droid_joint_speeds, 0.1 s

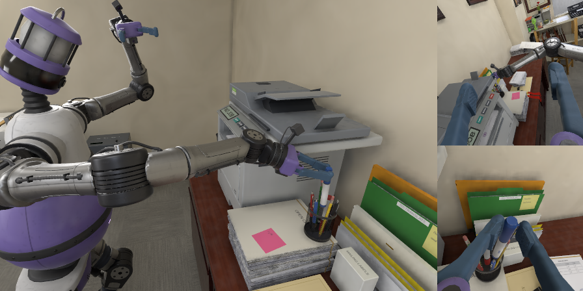R joints 107 33 -115 65 -143 48 89, 805 -358 384, 89 -32 -31, -37 -92 -11, 18. L joints 98 36 -24 109 -78 73 12, 356 104 712, 35 -92 -14, -93 -34 -14, 100. Torso joints 218. Camera 405 -815 709, 22 88 -42, 97 -24 0

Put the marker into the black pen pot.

[-0.30, -0.06, 0.02, -0.10, -0.33, -0.06, 0.30, 1.00, 0.01, 0.00, 0.00, 0.00, 0.00, 0.00, 0.01, 0.00, 0.000]
